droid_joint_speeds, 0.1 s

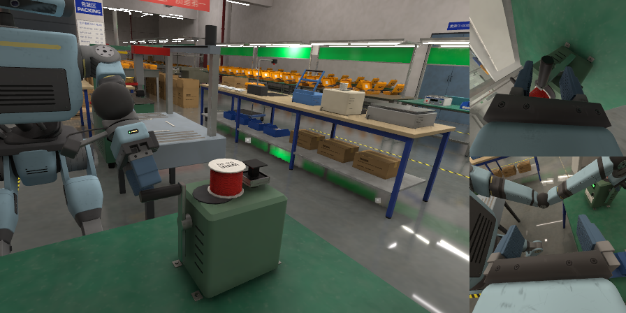R joints 40 28 -16 132 -85 75 -12, 425 -115 441, 6 96 -27, 100 -6 0, 94. L joints 52 2 -18 72 -2 -88 107, 832 215 245, 61 16 -78, -79 0 -61, 49. Torso joints 312. Camera 1312 87 473, -78 53 -33, 54 84 6

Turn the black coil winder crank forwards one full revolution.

[-0.01, 0.01, 0.01, 0.01, 0.01, 0.00, 0.00, 0.00, 0.03, -0.01, 0.01, -0.21, -0.01, 0.19, 0.00, 0.48, 0.000]
